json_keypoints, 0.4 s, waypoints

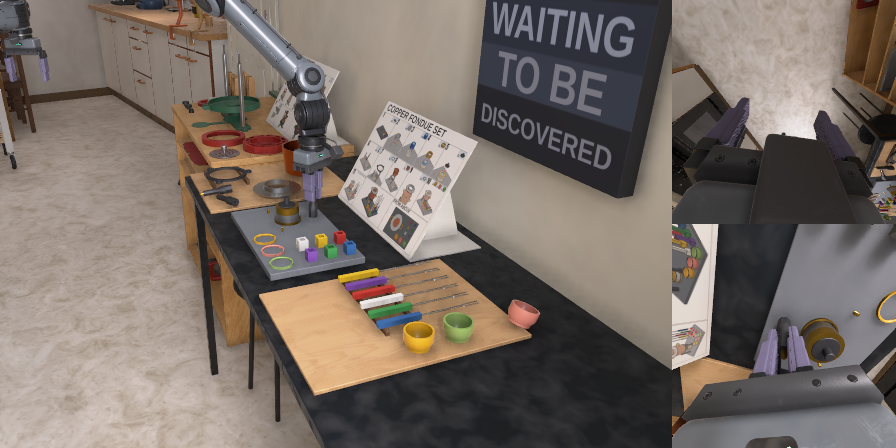R 131 -741 78, 0 0 -100, -99 13 0, 15. L 181 350 261, 0 0 -100, 50 -87 0, 94. Base. Camera -1086 -1457 633, 80 43 -41, 47 -88 1
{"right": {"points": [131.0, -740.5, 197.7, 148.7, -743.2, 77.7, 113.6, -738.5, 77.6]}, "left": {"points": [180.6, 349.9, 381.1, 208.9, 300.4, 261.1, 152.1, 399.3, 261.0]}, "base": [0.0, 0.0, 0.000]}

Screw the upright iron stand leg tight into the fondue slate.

{"right": {"points": [131.3, -740.6, 197.6, 142.2, -749.9, 77.6, 120.2, -731.9, 77.6]}, "left": {"points": [180.7, 349.5, 381.0, 209.1, 300.0, 261.0, 152.3, 398.8, 260.9]}}
